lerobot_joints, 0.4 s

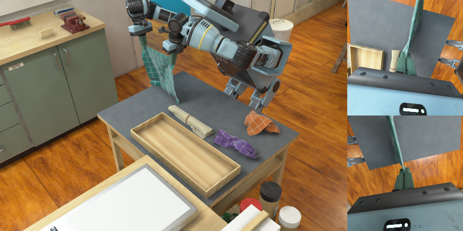R joints 152 44 -87 89 118 -100 -38, 519 -214 1094, 5 24 -97, 100 0 5, 2. L joints 149 15 -81 78 -66 96 -22, 517 4 1095, 5 -23 -97, -100 1 -5, 2. Torso joints 307. Base. Camera 1408 1125 1890, -48 -62 -62, -76 65 -6
{"right_j1.pos": 152.3, "right_j2.pos": 43.7, "right_j3.pos": -87.1, "right_j4.pos": 89.2, "right_j5.pos": 118.3, "right_j6.pos": -99.9, "right_j7.pos": -38.0, "right_grip.pos": 2, "left_j1.pos": 148.7, "left_j2.pos": 14.8, "left_j3.pos": -81.1, "left_j4.pos": 77.7, "left_j5.pos": -66.0, "left_j6.pos": 96.0, "left_j7.pos": -21.9, "left_grip.pos": 2, "t1.pos": 307.2, "forward.pos": 0.0, "left.pos": 0.0, "turn_left.pos": 0.0}

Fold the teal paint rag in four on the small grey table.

{"right_j1.pos": 150.6, "right_j2.pos": 41.4, "right_j3.pos": -87.4, "right_j4.pos": 85.1, "right_j5.pos": 114.2, "right_j6.pos": -98.8, "right_j7.pos": -41.2, "right_grip.pos": 4, "left_j1.pos": 147.8, "left_j2.pos": 12.9, "left_j3.pos": -82.3, "left_j4.pos": 72.8, "left_j5.pos": -69.2, "left_j6.pos": 95.3, "left_j7.pos": -26.2, "left_grip.pos": 4, "t1.pos": 307.1, "forward.pos": 0.0, "left.pos": 0.0, "turn_left.pos": 0.0}
